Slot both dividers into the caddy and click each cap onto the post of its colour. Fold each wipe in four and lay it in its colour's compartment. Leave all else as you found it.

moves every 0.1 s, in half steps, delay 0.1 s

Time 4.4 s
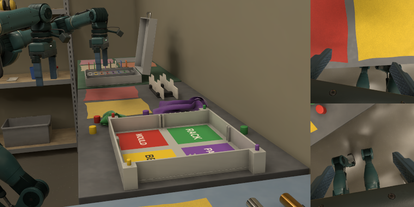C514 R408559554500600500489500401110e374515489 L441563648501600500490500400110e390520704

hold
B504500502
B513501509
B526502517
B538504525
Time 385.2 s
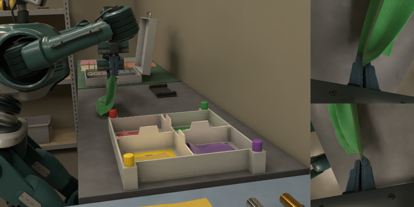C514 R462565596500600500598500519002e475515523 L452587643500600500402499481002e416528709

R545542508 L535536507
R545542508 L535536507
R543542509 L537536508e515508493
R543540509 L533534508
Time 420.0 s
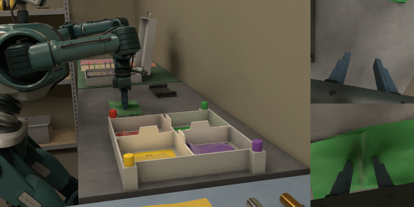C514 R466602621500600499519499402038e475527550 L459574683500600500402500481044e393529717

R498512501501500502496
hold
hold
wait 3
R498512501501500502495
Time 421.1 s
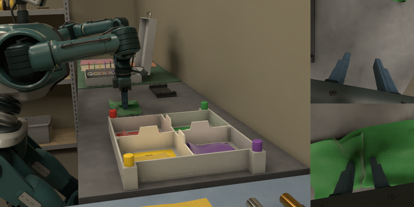C514 R466602621500600499518499402030e475527550 L459574683500600500402500481044e393529717

hold
R499512498501500502500
hold
R498512501501500502496
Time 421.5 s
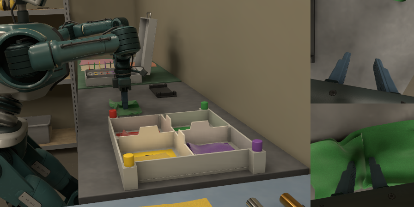C514 R466602621500600499519499402026e475527550 L459574683500600500402500481044e393529717

hold
hold
hold
R499512498501500502495
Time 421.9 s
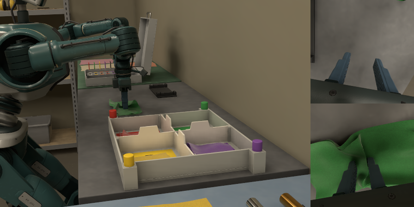C514 R466602621500600499519499402022e475527550 L459574683500600500402500481044e393529717

hold
hold
R498512501500500500500
R498512501500500500496
hold
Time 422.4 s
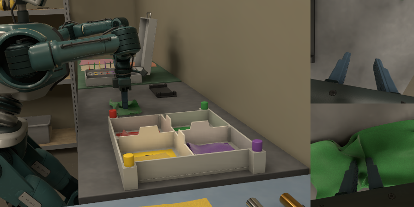C514 R465602621501600499519499402014e475527550 L459574683500600500402500481044e393529717

hold
hold
R499512498501500502496
hold
hold
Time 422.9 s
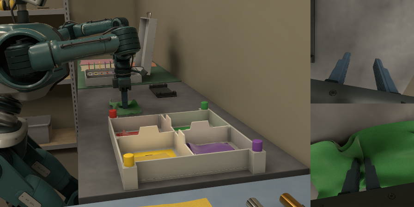C514 R466602621500600500519500402011e475527550 L459574683500600500402500481044e393529717

hold
R500512500500500500497
R500512500500500500497
hold
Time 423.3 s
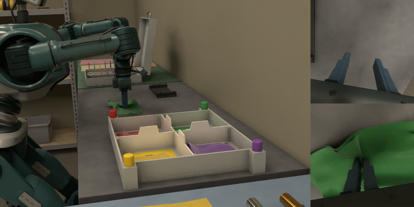C514 R466602621501600500519500402007e475527550 L459574683500600500402500481044e393529717

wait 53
R499508498
R499506498
R500504500500500500495
R498502501
hold
R499500498
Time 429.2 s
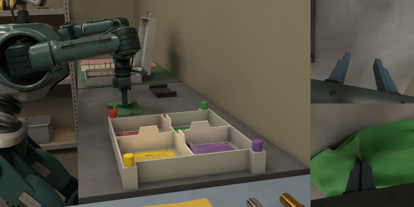C514 R465602621501600500519500402002e475527550 L459574683500600500402500481044e393529717

R499496498
R500494500
R500490500
R500486500
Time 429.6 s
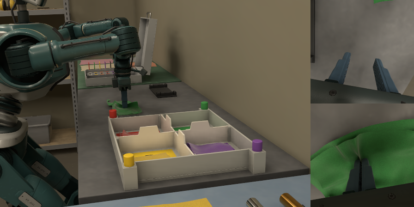C514 R465601621501600500519500402002e475527550 L459574683500600500402500481044e393529717

R500480500
R500478500501500502500
R500476500
R500480500
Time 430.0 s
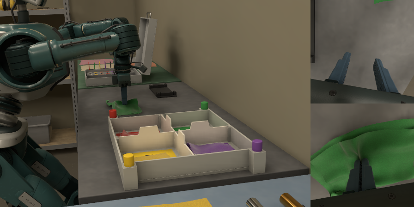C514 R465597621500600500518500402002e475525549 L459574683500600500402500481044e393529717

R500488500
R500496500
hold
hold
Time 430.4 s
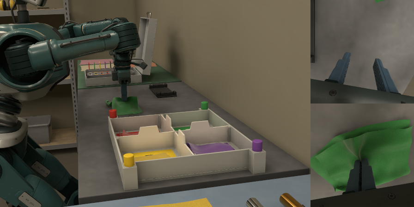C514 R465594621500600500519500402002e475524548 L459574683500600500402500481044e393529717

R500510500
R500520500
R500526500e499504505
R500526500e499504505
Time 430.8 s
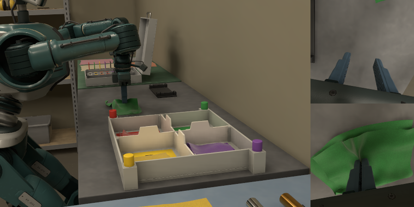C514 R465598621500600500519500402002e475525549 L459574683500600500402500481044e393529717

R500522500e500510504
R500520500
R500516500
R501512502500500500514
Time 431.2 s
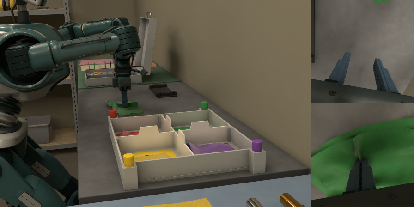C514 R465602621500600500519500402002e475527550 L459574683500600500402500481044e393529717

hold
hold
R501508497
R501508497500500500512
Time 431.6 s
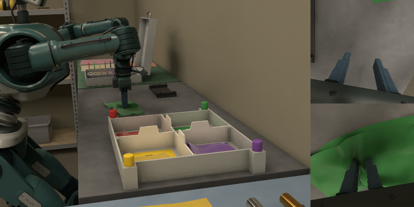C514 R465602621500600500519500402016e475527550 L459574683500600500402500481044e393529717

hold
hold
hold
R501510497500500500513
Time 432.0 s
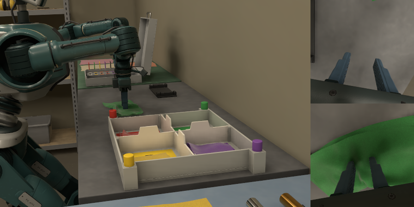C514 R465602621500600500519500402028e475527550 L459574683500600500402500481044e393529717

hold
R500508496
hold
R501508497500500500512
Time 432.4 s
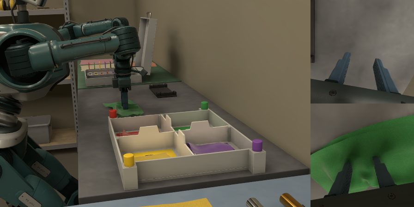C514 R465602621500600500519500402040e475527550 L459574683500600500402500481044e393529717

hold
R501510497
hold
R501510497500500500510
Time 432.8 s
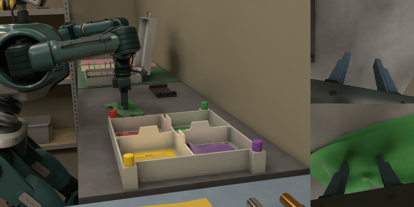C514 R465602621500600500519500402052e475527550 L459574683500600500402500481044e393529717

hold
R501508497
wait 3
R501498497 L499504491
R502486496501500502497 L498510478
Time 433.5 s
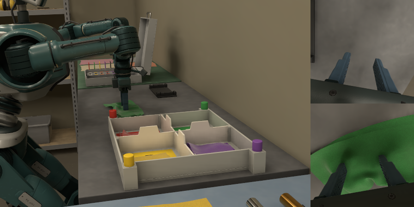C514 R465602621500600500519500402062e475527550 L459574682500600500402500481044e393529717

R503474493 L496518463
R502468487500500500493 L494520455500502500503
R505476474 L496522451500508500500e520490495
R509488462500500500491 L498520450498512501505e525494494
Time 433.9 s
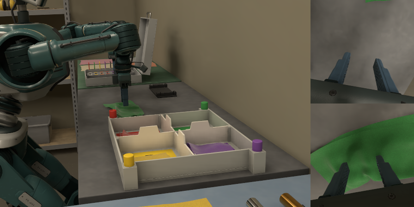C514 R466596618500600500519500402052e475524546 L458579673500600501401500483047e396529716

R510494454 L497518448500514500500e528494492
R509496453500500500490 L495520449500514500500e532496490
R510498452 L497520448500516500500
R510500452500500500491 L500520449498516501505
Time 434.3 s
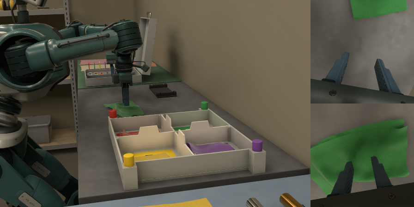C514 R468595608500600500519500402033e477523536 L458583662500600501400500494050e403528714

R510500452 L498520450500514500500
R510500454499500498495e499490456 L498518450500514500500
R509508462 L497518448499516498500
R507518473 L498520450499516498505
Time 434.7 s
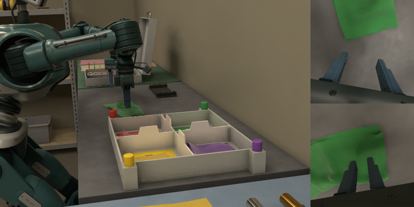C514 R470596598501600500519500402020e477522526 L457587651500600500400500506055e412528711

R503524486 L499520452500514500500
R502522496 L498524454500512500500
R500520500 L497532464500510500500
R500516500 L498540473e527510483
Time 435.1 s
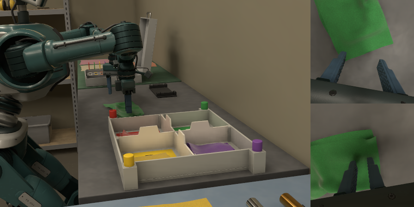C514 R471600596500600500519500402020e478524525 L457593641500600501401500515060e420530706

R500514500 L500536484e517506490
R500512500 L499528491
R498508501 L500520496
L502514499
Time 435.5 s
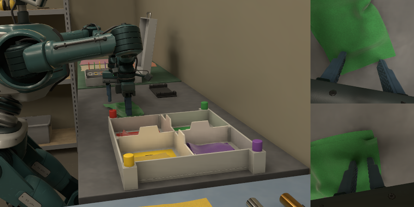C514 R471602596501600500519500402020e478525526 L457599638500600500401500515060e423532705

L501510502
R500508500501500502500 L501510502
L500510500
L500508500
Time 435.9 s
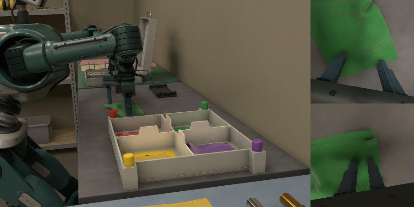C514 R471602596500600500519500402020e478525526 L457601638501600500401501515060e423532705

L500508500
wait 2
L499508503499504503500
L501508506499508503500
L503508510500512500500
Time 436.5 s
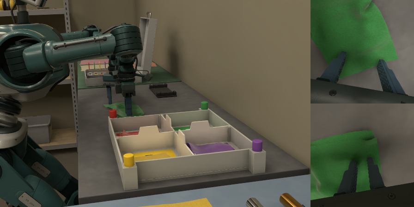C514 R471602596500600500519500402020e478525526 L457601639501600500402501518059e423533705

L506508513500514500500
L507508515499516503500
L507508515501516502500
L505508516501516502500
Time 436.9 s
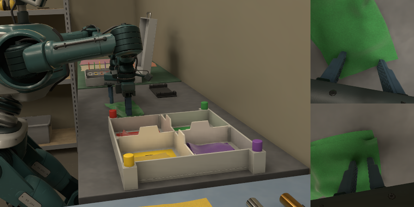C514 R471602596500600500519500402020e478525526 L458601641501600500404501529059e421533706

L506508517501516502500
L506508517501516502500
L505508516501516502500
L505508516501516502500
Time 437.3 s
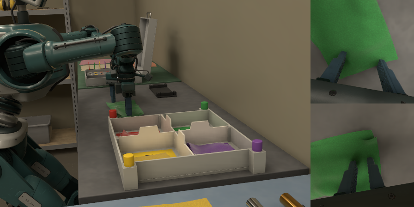C514 R471602596500600500519500402020e478525526 L459601644501600500409501541060e420533707

L507508515501516502500
L506508513501512502500
L504508511501510502500
hold
